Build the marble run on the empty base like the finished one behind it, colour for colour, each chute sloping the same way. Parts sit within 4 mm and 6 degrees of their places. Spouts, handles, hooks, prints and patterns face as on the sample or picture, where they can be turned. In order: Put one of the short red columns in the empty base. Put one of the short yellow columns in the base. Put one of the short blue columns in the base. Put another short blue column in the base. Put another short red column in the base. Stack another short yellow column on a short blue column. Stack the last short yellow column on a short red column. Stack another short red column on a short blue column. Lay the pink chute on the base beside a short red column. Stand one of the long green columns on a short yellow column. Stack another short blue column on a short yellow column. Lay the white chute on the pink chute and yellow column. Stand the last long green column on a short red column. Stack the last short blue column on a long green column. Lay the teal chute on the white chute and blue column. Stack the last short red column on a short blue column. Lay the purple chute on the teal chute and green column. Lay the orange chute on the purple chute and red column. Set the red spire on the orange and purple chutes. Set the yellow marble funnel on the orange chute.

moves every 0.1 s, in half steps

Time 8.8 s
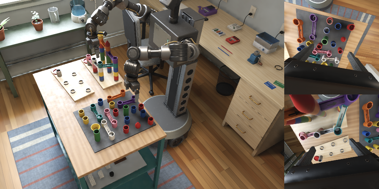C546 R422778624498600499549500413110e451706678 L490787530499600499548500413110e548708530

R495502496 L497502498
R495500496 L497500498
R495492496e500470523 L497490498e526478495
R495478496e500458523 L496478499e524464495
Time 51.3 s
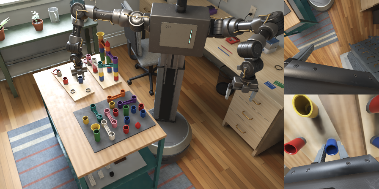C546 R393832612500600500593500537035e404709637 L629741481500600499599500488110e662663528

hold
R499506497500500500513
hold
hold
hold
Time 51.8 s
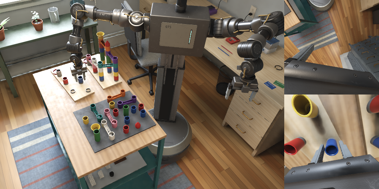C546 R393833612500600500593500537048e404710637 L629741481500600499599500488110e662663528

hold
hold
R501490498
R499474497e512476541
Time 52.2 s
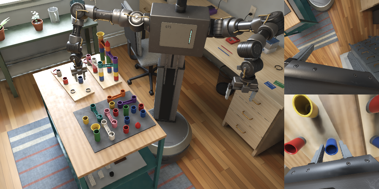C546 R393831612500600500593500537048e404709637 L629741481500600499599500488110e662663528

R500450496e518466555
R505436491e522460561
R522434476
R542446455
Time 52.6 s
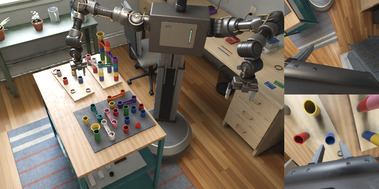C546 R396819609499600500593501537048e406704645 L629741481500600499599500488110e662663527

R560456435
R569464421
R578470415
R580476414
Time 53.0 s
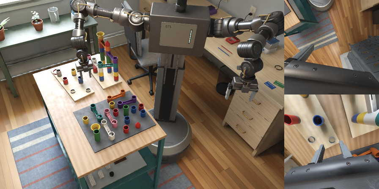C546 R410811594499600500593501537048e405705640 L629741481500600499599500488110e662663527

R579480415
R579482415
R580486414
R579488413
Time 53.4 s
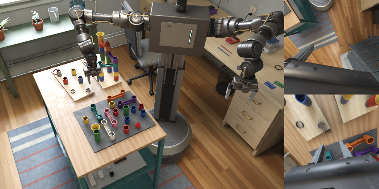C546 R426807578499600500593501537048e402712625 L629741481500600499599500488110e662663527

R581492412
R579494413
R581496412
R581498412e514516394
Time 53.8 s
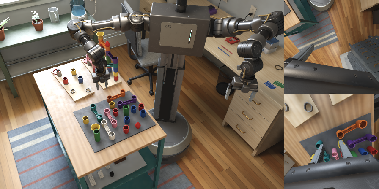C546 R442805561500600500593500537048e402722602 L628741481500600499599499488110e662663527

R583502413e523498385
R581504412e531482383
R582508415e538476387
R580512414e550466386
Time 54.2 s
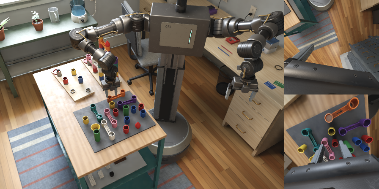C546 R459806544500600500593500537048e410721575 L629742481500600499599500488110e662663528

R580516414e560462389
R579522413e568462394
R578532415e570484408
R573544419e568510423
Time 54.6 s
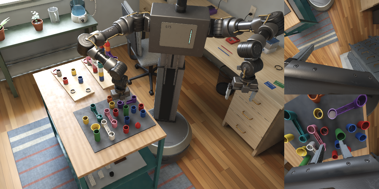C546 R474810528499600501593501537048e425716552 L629742481500600499599500488110e662663528

R564556432e558526443
R545568449
R525570470498500499500
R509564487
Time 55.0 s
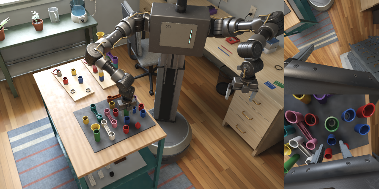C546 R483823519500600500593500537048e437724542 L629742481500600499599500488110e662663528

R501546494e494532511
R499532497
hold
R499508497
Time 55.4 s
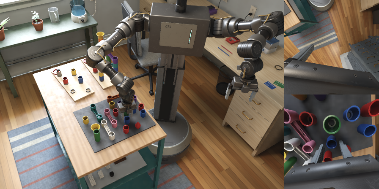C546 R483827519500600500593500537048e437729542 L629741481500600499599500488110e662663528

hold
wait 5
R498506495
hold
hold
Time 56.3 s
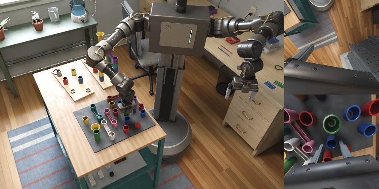C546 R483828519500600500593500537048e437730542 L629741481500600499599500488110e662663528

hold
R500522500
R500538500
R500548500
R497540496
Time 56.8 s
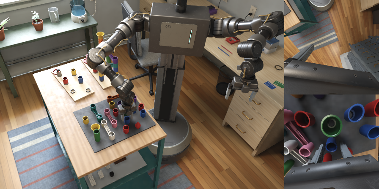C546 R483833519500600500593500537048e438733542 L629741481500600499599500488110e662663528

R497528496
hold
hold
hold
R499504497500500500460
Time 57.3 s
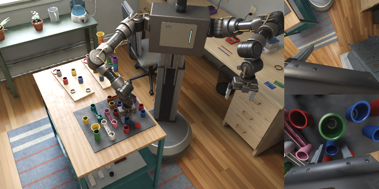C546 R483836519500600500593500537048e439735542 L629741481500600499599500488110e662663528

R499504497500500500460
R499504497500500500460
R499504497502500501461
hold
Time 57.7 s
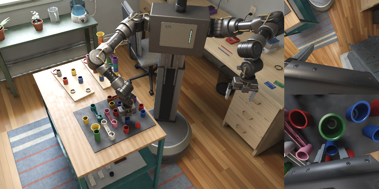C546 R483836519500600500593500537035e439735542 L629741481500600499599500488110e662663528

hold
hold
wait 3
R499492497
R499474497
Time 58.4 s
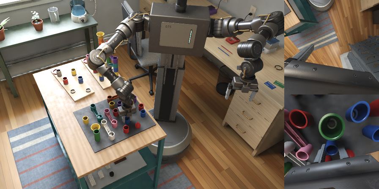C546 R483835519499600500593501537035e439735542 L629741481500600499599500488110e662663528

R499442497
R499418497e470436509
R492414502501500498500e468428513
R481424510e460436524
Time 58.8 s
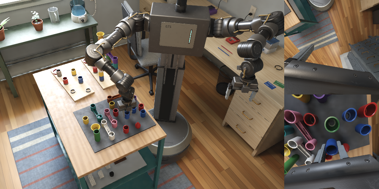C546 R482820520500600500593500537035e435725543 L629741481500600499599500488110e662663527

R454442527e444448545
R430452542e426456569
R409468556
R403480562500500500500
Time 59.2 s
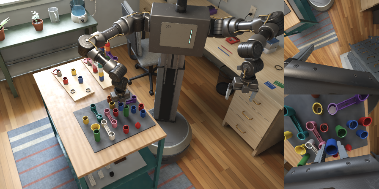C546 R470810527500600500593500537035e423717554 L629741481500600499599500488110e662663527

R400490564
R400496564
R401500563
R401504563
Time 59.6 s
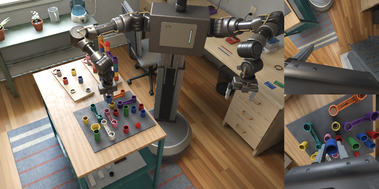C546 R450808541500600500593500537035e410716575 L629741481500600499599500488110e662663527

R400506564
R400510564
R400512564
R400514564
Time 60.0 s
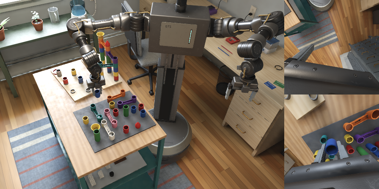C546 R431809554500600500593500537035e403716598 L628741481500600499599500488110e662663527

R400518564
R400520564
R400522564
R400526564
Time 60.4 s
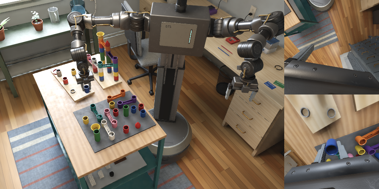C546 R411812568500600500593500537035e401716616 L629741481500600499599500488110e662663527

R401530562e508500591
R402534561e512504579
R407540559
R417546553
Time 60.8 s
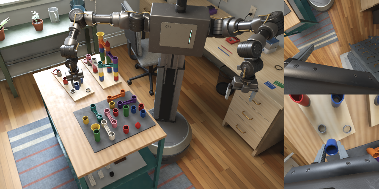C546 R392818580501600500593500537035e402716626 L629741481500600499599500488110e662663528

R436550543
R457548525
R479540509
R493528501
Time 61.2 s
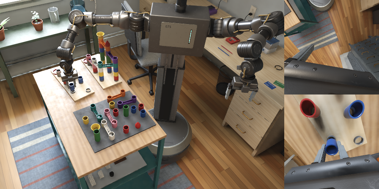C546 R382827587500600500593500537035e402717624 L628741481500600499599500488110e662663528

R499514497
hold
hold
hold
R499504497
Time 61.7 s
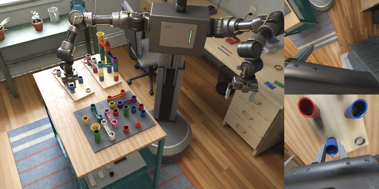C546 R382828587500600500593500537035e401717623 L629741481500600499599500488110e662663528

R499506497
R499510497
R498514499502500501500
R498516499
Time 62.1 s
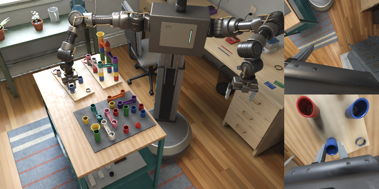C546 R382830587500600501593500537035e401718622 L629741481500600499599500488110e662663528

R499520497
R499522497
R499528497
R499530497
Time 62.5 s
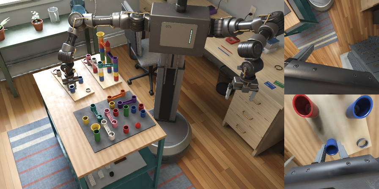C546 R382832587499600501593500537035e401718620 L629741481500600499599500488110e662663527

R499530497
hold
R499524497
R499514497
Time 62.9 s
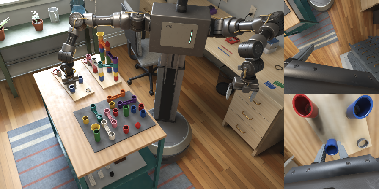C546 R382832587499600501593500537035e401718619 L629742481500600499599500488110e662663527

R499510497 L492500494
hold
hold
hold
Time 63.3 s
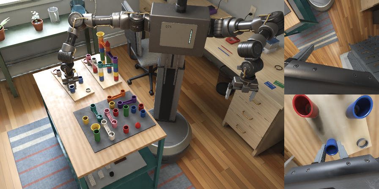C546 R382832587499600501593500537035e401718620 L629741481500600499599500488110e662663528

hold
R499510497500500500513 L497502494
hold
hold
hold
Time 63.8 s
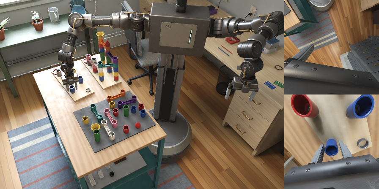C546 R382833587499600500593500537048e401718620 L629741481500600499599500488110e662663528

hold
hold
hold
hold
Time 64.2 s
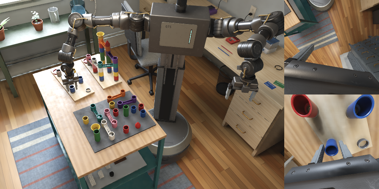C546 R382833587499600500593501537048e401718620 L629741481500600499599500488110e662663528

R499490497
R499472497
R500450496
R506438492
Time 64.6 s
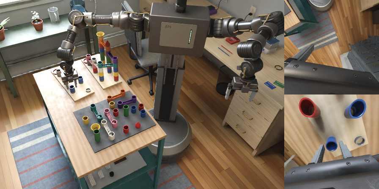C546 R382826586499600500593501537048e401717624 L628741481500600499599500488110e662663528

R528442474
R550454454
R570466433501500498500
R580474423
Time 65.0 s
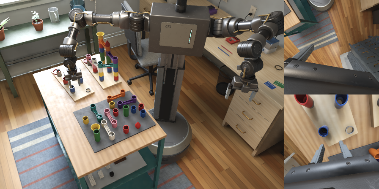C546 R393816577500600500593500537048e402716625 L629741481500600499599500488110e662663528

R589484418
R591488419
R592492418
R589494418
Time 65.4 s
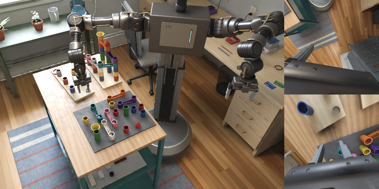C546 R411813562500600500593500537048e401716612 L629741481500600499599500488110e662663528

R589498418
R591500419
R592504418
R590504417
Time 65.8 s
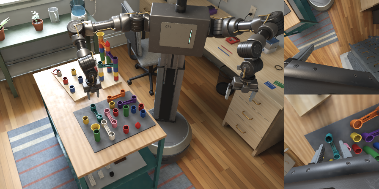C546 R429812546500600501593500537048e404718593 L628741481500600499599499488110e662663528

R590506417e526498414
R590506417
R592508418
R592512418
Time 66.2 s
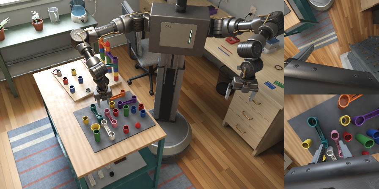C546 R448813530500600501593500537048e412720571 L629741481500600499599500488110e662663528

R590516417
R590518417
R589520418
R589524418e566508428
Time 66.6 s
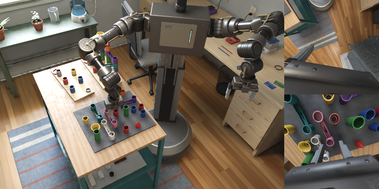C546 R466816514500600501593500537048e426724552 L629741481500600499599499488110e662663528

R585532423e570510433
R580536427
R562544443
R540546460
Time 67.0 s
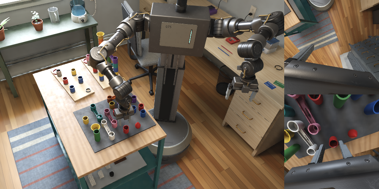C546 R480823502500600501593500537048e442728538 L629742481500600499599500488110e662663528

R518540480
R505528491
R497518496
hold
